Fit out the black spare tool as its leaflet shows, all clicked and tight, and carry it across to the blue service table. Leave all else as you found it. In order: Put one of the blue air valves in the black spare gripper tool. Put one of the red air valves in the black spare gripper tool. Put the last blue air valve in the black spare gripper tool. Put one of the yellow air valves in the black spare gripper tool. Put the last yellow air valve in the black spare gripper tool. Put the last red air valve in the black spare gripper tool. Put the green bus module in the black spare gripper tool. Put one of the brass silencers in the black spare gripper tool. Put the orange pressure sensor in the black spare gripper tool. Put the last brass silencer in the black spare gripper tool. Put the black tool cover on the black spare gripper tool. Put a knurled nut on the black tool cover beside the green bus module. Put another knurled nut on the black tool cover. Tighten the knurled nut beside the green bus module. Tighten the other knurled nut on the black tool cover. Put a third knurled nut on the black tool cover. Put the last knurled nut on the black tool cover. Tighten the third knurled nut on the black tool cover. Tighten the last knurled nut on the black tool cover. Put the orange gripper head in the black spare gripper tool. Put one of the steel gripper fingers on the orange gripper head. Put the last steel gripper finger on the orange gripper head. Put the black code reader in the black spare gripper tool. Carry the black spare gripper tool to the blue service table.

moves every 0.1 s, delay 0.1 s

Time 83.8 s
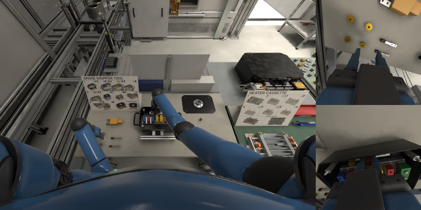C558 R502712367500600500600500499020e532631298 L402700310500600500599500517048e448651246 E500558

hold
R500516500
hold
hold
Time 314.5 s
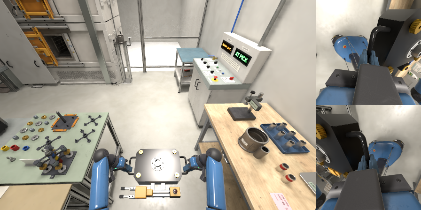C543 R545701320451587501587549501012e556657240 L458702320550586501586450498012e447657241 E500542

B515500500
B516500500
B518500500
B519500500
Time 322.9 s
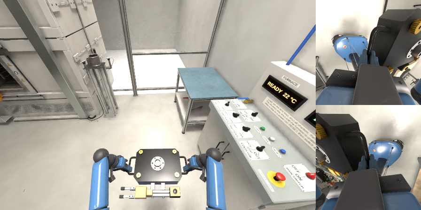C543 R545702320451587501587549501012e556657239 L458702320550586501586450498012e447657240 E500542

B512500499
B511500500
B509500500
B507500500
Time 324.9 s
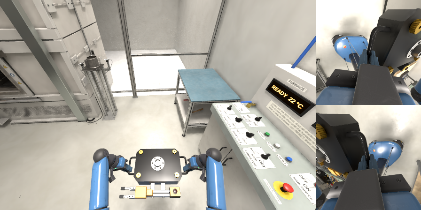C543 R545701320451587501587549501012e556657240 L458702320550586501586450498012e447657241 E500542

B513500500
B515500500
B516500500
B517500500
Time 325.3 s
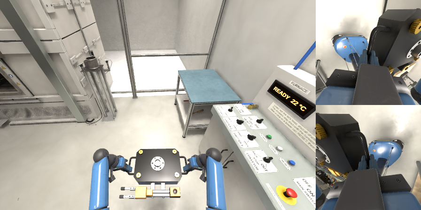C543 R545701320451587502587549501012e556657240 L458702320550586501586450498012e447657241 E500542

B519500500
B520500500
B520499500
B521499500
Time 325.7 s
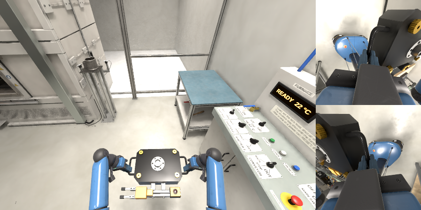C543 R546701320452587502587548502012e556657240 L458702320550587500587450498012e447657241 E500542

B523500500
B524500500
B525500500
B526500500
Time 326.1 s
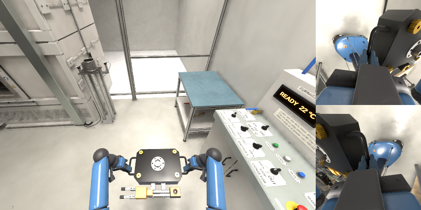C543 R545701320451587502587549502012e556657241 L458702320550587500587450498012e447657242 E500542

B528500500
B528500500
B529500499
B530500499
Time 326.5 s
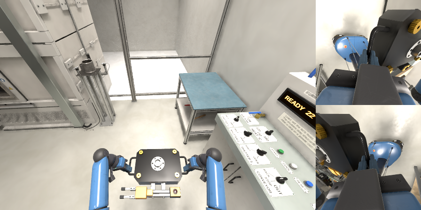C543 R545701320451587502587549502012e556657239 L458702320550587500587450498012e447657240 E500542

B531499500
B532499500
B533500500
B533500500
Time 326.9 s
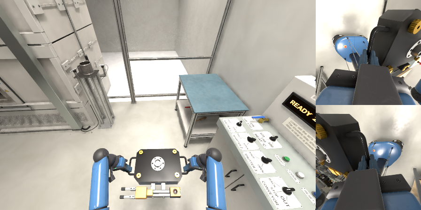C543 R545701320451587502587549502012e556657239 L458702320550587500587450498012e447657240 E500542

B534500500
B535500500
B536500500
B536500500
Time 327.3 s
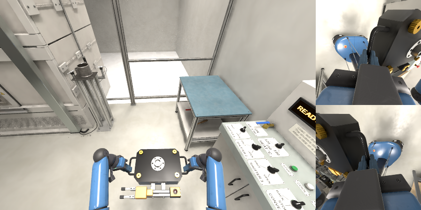C543 R546701320451587502587549502012e556657239 L458702320550587500587450498012e447657240 E500542

B537500500
B538500500
B538499500
B539499500
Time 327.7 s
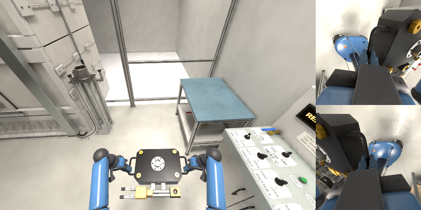C543 R545701320451587502587549502012e556657238 L458702320550587500587450498012e447657239 E500542

B539500500
B540500500
B540500500
B541500500
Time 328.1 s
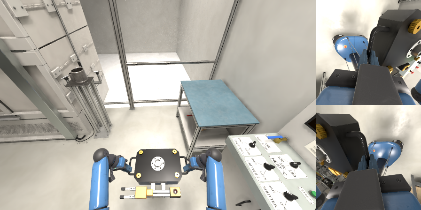C543 R545701320451587502587549502012e556657238 L458702320550587500587450498012e447657239 E500542

B541500500
B542499500
B542500500
B542500500
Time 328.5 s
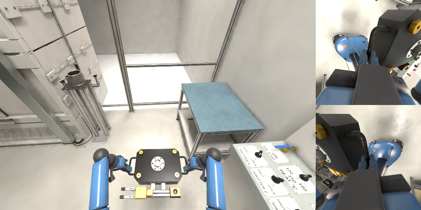C543 R545701320451587502587549502012e556657240 L458702320550587500587450498012e447657241 E500542

B542500500
B542499500
B542500500
B543500500
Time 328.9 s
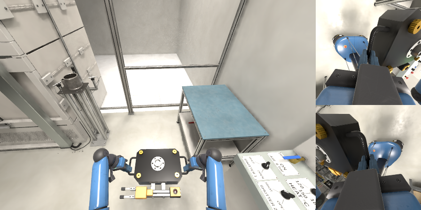C543 R546701320451587502587548502012e556657238 L458702320550587500587450498012e447657239 E500542

B543500499
B543499499
B542500500
B543500500
